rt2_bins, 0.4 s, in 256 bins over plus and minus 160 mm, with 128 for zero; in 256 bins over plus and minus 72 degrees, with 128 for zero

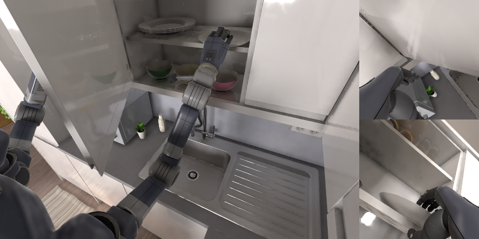R 715 -244 736, 98 1 -21, 21 0 98, 52, tips 15 18 125, 21 84 126, 4 85 125, -12 86 122, -27 83 111. L 534 226 557, 4 -6 -100, -100 2 -4, 96, tips 15 12 123, 21 -106 124, 4 -106 125, -13 -107 122, -28 -104 102. Camera 78 -449 949, 67 40 -63, 47 -88 -6

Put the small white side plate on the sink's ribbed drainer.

0 136 127 132 129 114 128 145 128 139 128 128 118 128 128 118 128 128 117 128 128 122 128 128 128 128 128 128 128 0 128 128 128 128 128 128 128 128 128 128 128 128 128 128 128
